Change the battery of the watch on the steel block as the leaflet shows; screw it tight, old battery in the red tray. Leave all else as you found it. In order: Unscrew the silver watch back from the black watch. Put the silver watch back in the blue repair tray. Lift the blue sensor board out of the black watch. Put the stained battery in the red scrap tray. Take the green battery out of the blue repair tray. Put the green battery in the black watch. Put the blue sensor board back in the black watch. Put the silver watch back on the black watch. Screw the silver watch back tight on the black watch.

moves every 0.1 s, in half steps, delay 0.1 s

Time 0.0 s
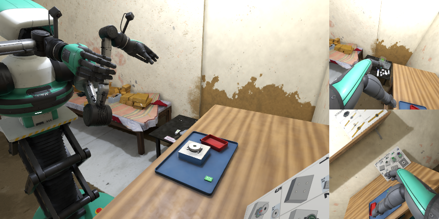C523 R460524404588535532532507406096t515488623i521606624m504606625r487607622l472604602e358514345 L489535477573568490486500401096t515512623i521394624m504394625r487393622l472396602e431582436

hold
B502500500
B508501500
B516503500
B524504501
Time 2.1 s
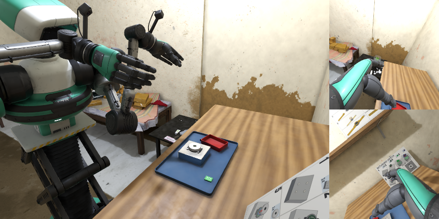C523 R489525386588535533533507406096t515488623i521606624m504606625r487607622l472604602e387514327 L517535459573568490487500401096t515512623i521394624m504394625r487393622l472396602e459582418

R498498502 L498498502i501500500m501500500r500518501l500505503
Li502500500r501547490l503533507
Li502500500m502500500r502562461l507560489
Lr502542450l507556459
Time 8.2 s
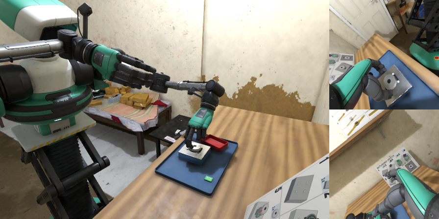C523 R489524386588535533532507406096t515488623i521606624m504606625r487607622l472604602e387514327 L529608420498600500572501569057t515488624i524416626m506416625r491460566l479461559e495568497

L498520500502536500500t500502500i500501500m501500500
L500516502502520498500m500499500
L500510502i500499500m500499500
L500506502
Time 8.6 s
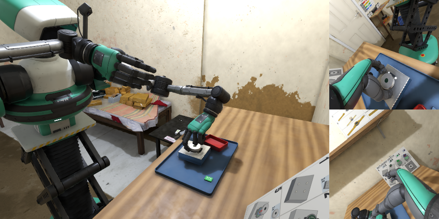C523 R489524386588535533533507406096t515488623i521606624m504606625r487607622l472604602e387514327 L529612420499600502586500550057t515489624i524417626m506416625r491459566l479461559e497570488

hold
hold
hold
Lt500495500i500505500m500505500
hold
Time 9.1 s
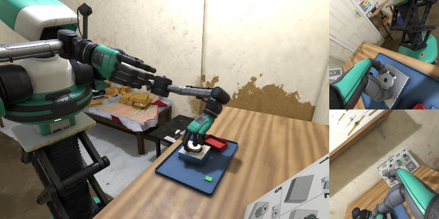C523 R489524386588535533533507406096t515488623i521606624m504606625r487607622l472604602e387514327 L529612420499600502586500550058t515490624i524417626m506417625r491459566l479461559e497570488

L500500500t500495500i500505500m500505500
Lt500496500i500505500m500505500
Lt500496500i500506500m500505500
Lt500501500i500503500m500505500
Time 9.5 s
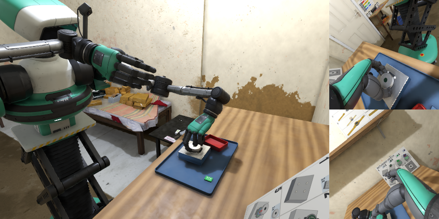C523 R489524386588535533533507406096t515488623i521606624m504606625r487607622l472604602e387514327 L529612420499600502586500550045t515484625i524424626m506424626r491459566l479461559e497570488

Lt500497499m500502499
Lt501489499i499505499m500504499r499500498l500500498
Lt501481497i499509498m500507498r499500497
Lt501481497i499510498m500508498l501500497
L500498500500490500500t501481496i499511498m500510497r500500497
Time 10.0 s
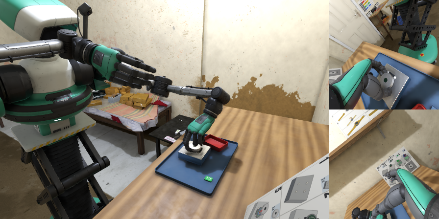C523 R489524386588535533533507406096t515488623i521606624m504606625r487607622l472604602e387514327 L529613420499600502586500551042t515482624i524425626m506425625r490459564l478461558e497570488

L498498500500470500500i499512498r500500497l501499498
L498498500500452500500t502481496l501500498
L500498500498446500500t504481496i498510498r500500497l500500498
L502498498498446500500t508480496l500500498
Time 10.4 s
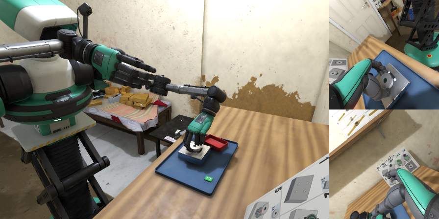C523 R489524386588535533533507406096t515488623i521606624m504606625r487607622l472604602e387514327 L528613420499600502573499569042t510483624i525427625m507425625r490460561l479460555e495570493

L502498498500446500500e487480554
L502498498500444500500t509480496m498511497r500499498l500499498
L502498498500444500500
L500498500498458500500
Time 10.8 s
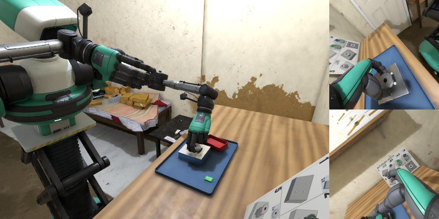C523 R489524386588535533533507406096t515488623i521606624m504606625r487607622l472604602e387514327 L528613420499600502542499591042t516483624i524426625m506426625r490459558l478459552e492567504

L498498500498478500500t501480496m500509498r500499499l500499499
hold
hold
L500498500t501485498i499508499m500507498r500499499
Lt500495500i500503500m500502500r500500499
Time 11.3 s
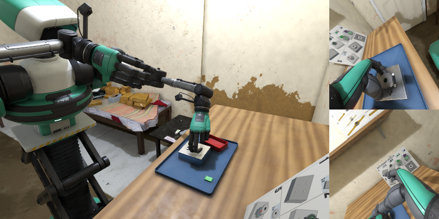C523 R489524386588535533533507406096t515488623i521606624m504606625r487607622l472604602e387514327 L528613420498600501529499596042t517483624i524426625m506426625r490458557l478458551e490564509

L500498500500502500500t500501500i500499500m500499500r500501500
L500498500500506500500t500501500i500499500m500499500
L500498500500520500500t500501500i500498500m500498500r500500501
L500498500500540500500t500502500i500498500m500498500
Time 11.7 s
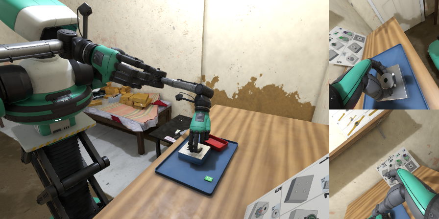C523 R489524386588535533533507406096t515488623i521606624m504606625r487607622l472604602e387514327 L529612420499600501534499594047t517485625i524424626m506424626r490459557l478458551e491565507

L500498502500564500500t500505500i500494500m500494500r500500502l500501501
L500500500500580500500t499505500i500494500m500493500l501502503
L500500498500576500500t499503500r500501506l501503504
L498500498502558500500t499495500i500504500m500504500r500501508l501502507
